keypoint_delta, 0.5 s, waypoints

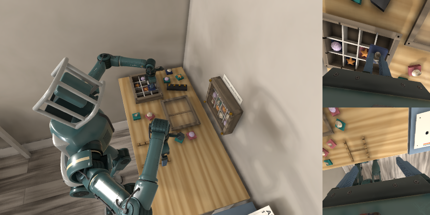R -2 859 422, 0 100 0, 28 0 -96, 110. L -71 1078 1062, -2 100 7, 29 7 -96, 16. Base. Camera 1180, 0 78 62, 100 0 0

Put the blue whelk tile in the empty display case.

R500500500 L514513546498500513498500497 B500500500
